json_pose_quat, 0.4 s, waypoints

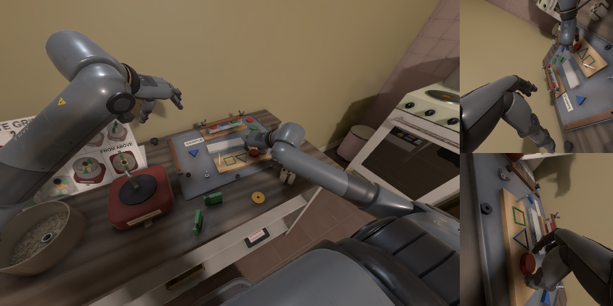R 527 -336 43, 35 -31 -89, 79 61 10, 29, tips 17 15 123, 26 77 125, 6 44 74, -13 40 66. L 600 -21 266, 51 10 -86, -31 95 -8, 96, tips 17 13 122, 29 -106 123, 6 -107 125, -18 -107 121. Base. Camera 125 -34 508, 65 -29 -70, -41 -91 0
{"right": {"position": [0.527, -0.336, 0.043], "rotation": [0.231, 0.439, 0.866, -0.059], "gripper": 0.029, "thumb": [0.017, 0.015, 0.123], "index": [0.026, 0.077, 0.125], "middle": [0.006, 0.044, 0.074], "ring": [-0.013, 0.040, 0.066]}, "left": {"position": [0.600, -0.021, 0.266], "rotation": [0.268, -0.162, 0.950, 0.005], "gripper": 0.096, "thumb": [0.017, 0.013, 0.122], "index": [0.029, -0.106, 0.123], "middle": [0.006, -0.107, 0.125], "ring": [-0.018, -0.107, 0.121]}, "base": [0.000, 0.000, 0.000]}

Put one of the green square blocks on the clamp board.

{"right": {"position": [0.533, -0.338, 0.096], "rotation": [0.218, 0.452, 0.863, -0.058], "gripper": 0.030, "index": [0.026, 0.078, 0.125]}, "left": {"index": [0.029, -0.106, 0.124]}}
